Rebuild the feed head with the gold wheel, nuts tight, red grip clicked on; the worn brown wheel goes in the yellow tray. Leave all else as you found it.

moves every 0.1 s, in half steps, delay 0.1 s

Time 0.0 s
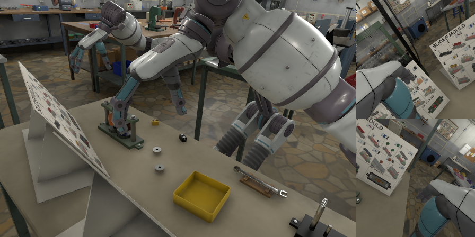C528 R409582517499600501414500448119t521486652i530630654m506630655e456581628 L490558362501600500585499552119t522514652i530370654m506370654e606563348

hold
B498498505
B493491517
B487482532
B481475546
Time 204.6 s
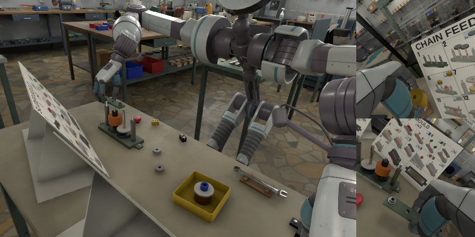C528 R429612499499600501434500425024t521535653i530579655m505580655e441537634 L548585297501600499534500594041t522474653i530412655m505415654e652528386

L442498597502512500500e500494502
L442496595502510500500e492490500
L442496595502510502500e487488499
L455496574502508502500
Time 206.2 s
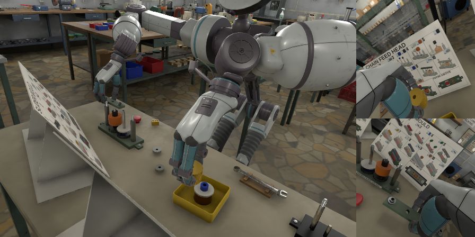C528 R429612499499600501434500425024t521535653i530579655m505580655e441537634 L511585355501600500553499585041t520474653i530412655m505414655e642521386

L440494598500512500500e448482497
L442496597500512500500e447478500
L444498597502510502500e439480502
L444496595502510502500e437478504
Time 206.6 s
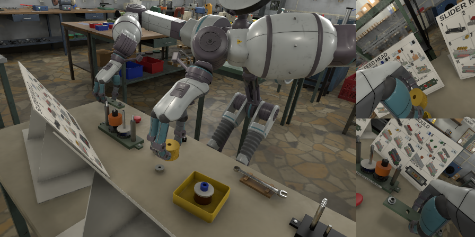C528 R429612499499600501434500425024t521535653i530579655m505580655e441537634 L497585378501600500561499580041t520474653i530412655m505414655e627516385

L442496595500510500500e431478505
L442496595500510500500e428482506
Rt502523493m501491496 L442496595500510500500e426484509
L444496595502510500500e425486511
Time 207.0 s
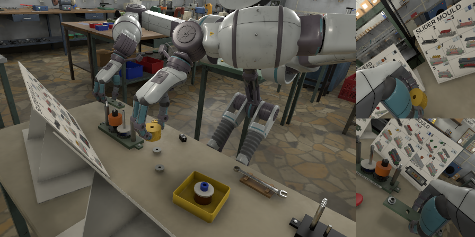C528 R429612499499600501434500425024t521535653i530579655m505580655e441537634 L484585399501600500566499575041t520474653i530412655m505414655e612512387

L444496597502512502500t503482497m501506498e423484515
L444496595500512502500e422480520
L442496595500510502500e419484523
L442494595500510500500e416488525
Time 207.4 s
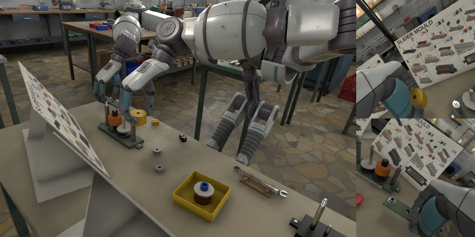C528 R429612499499600501434500425024t521535653i530579655m506580655e441537634 L472585419501600500572499570041t521474653i530412655m505414655e595509391

L444496595500510500500e416492527
L445498592500510502500e421490530
L451508583500510502500e427496529
L460514569500508500500e438502524
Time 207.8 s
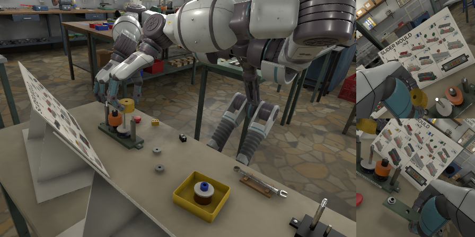C528 R429612499499600501434500425024t521535653i530579655m506580655e441537634 L460586438501600500577499564041t522474653i530412655m505414655e578507397

L477518542e458506516
L490518519500502502500e480512504
L498510502e498506498
L504502499
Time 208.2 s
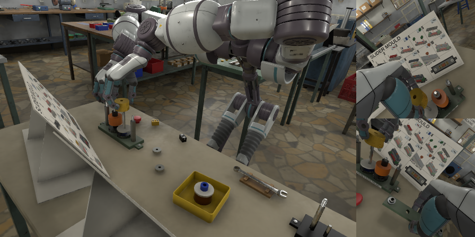C528 R429612499499600501434500425024t521535653i530579655m506580655e441537634 L456590444501600500578499562041t522474653i530412655m505415655e572508399

hold
hold
hold
hold
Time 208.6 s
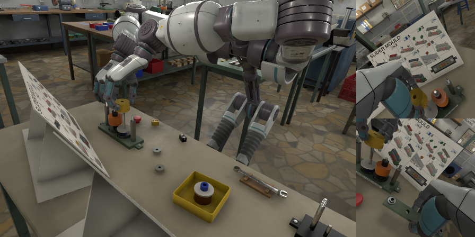C528 R429612499499600501434500425024t521535653i530579655m506580655e441537634 L457590444500600500578500562041t522474653i530412655m505415655e572509399

L504502501
L506506501t500482496
L504510501
L502510502
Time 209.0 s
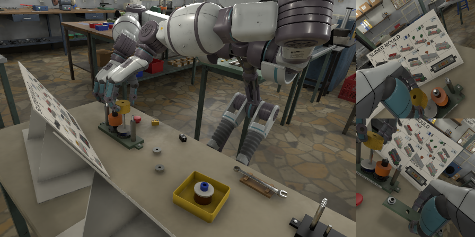C528 R429612499499600501434500425024t521535653i530579655m506580655e441537634 L457592444500600500578500562041t521475653i530412655m505414655e572510398

L500508502
hold
hold
hold
hold
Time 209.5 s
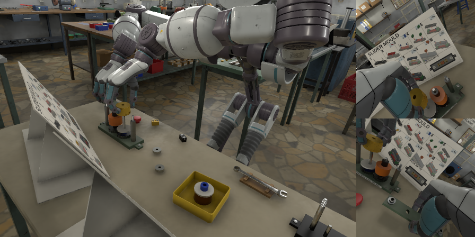C528 R429612499499600501434500425024t521535653i530579655m506580655e441537634 L457593444500600500578499562041t521474653i530412655m505414655e571510398

L502502500
L502512500
L500528500
L500540500e489518498
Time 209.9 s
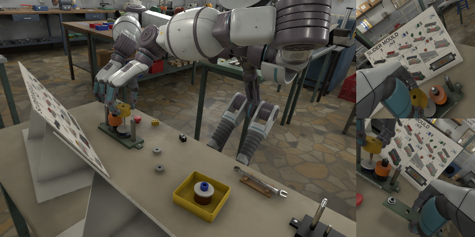C528 R429612499499600501434500425024t521535653i530579655m506580655e441537634 L457596444500600500578500562041t521475653i530412655m505414655e571512397

L502548500e487522499
L502546500e489526496
L502538500e489522498
L500526500e492514500
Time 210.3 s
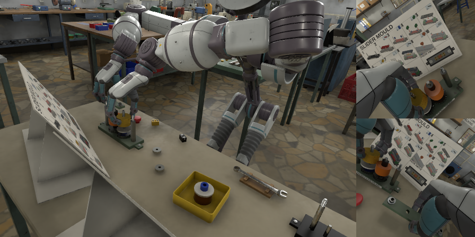C528 R429612499499600501434500425024t521535653i530579655m506580655e441537634 L457607444501600500578499562041t521475653i530412655m505415654e568517397

L502518500e492510502
L502510500e496506501
hold
hold
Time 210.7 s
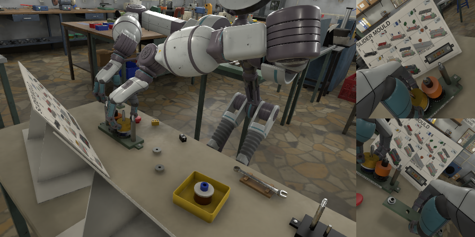C528 R429612499499600501434500425024t521535653i530579655m506580655e441537634 L457609444500600500578500562041t521475653i530412655m505415654e568519397

L500502500
hold
L500504500t502486498i499510498m501504499
Lt501495500i500503500m500501500
Lt500501500i500499500m500499500
hold
Li500499500m500499500
Lt500500499i500499500m500499500
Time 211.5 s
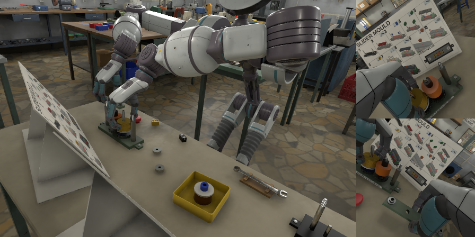C528 R429612499499600501434500425024t521535653i530579655m506580655e441537634 L457610444500600500578500562045t521477654i530411655m505413655e568519397

L502500502t500502500i500497500m500497500
Lt500506500i500493500m500490500
Lt501508500i500491500m500487500
Lt501508500i500491500m500489500
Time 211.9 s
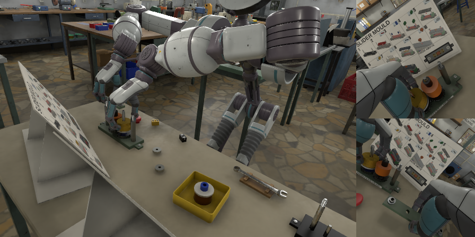C528 R429612499499600501434500425024t521535653i530579655m506580655e441537634 L457610444500600500578500562051t520479653i530407655m505409655e568519397

Lt501503500i500495500
Lt500501500
L500498500
L500490500
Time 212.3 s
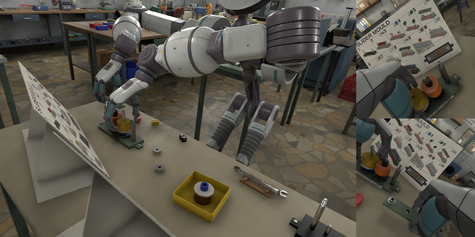C528 R429612499499600501434500425024t521535653i530579655m506580655e441537634 L457610444500600500578500562067t521486653i530399655m505398655e568519397

L500476500
L500454500
L500436500e514460507
L500424500e515452511
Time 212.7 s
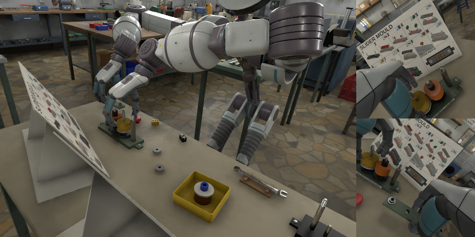C528 R429612499499600501434500425024t521535653i530579655m506580655e441537634 L457603444500600500578500562067t521486653i530399655m505398655e569517397

L505424497
L530446471500506498500
L556472440500512500500e589496466
L574492420502514500500e611510456
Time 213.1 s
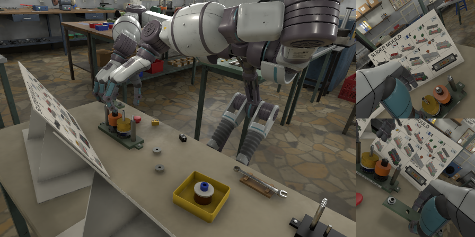C528 R429612500499600500434500425024t521535653i530579655m506580655e441537634 L463590438500600500581500559067t521486653i530399655m505398655e581509394

L579498416502516500500e620516458
L577500417500516500500e621520464
L576498419500514500500e620524471
L576500421502514498500e618526477
